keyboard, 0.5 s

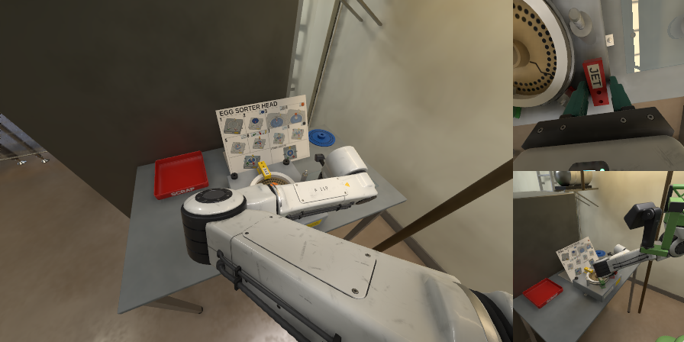R 209 532 341, -6 98 18, 94 0 34, 41. Base. Camera 1443, 0 75 66, 100 0 0

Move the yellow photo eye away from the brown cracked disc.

> r18 z2
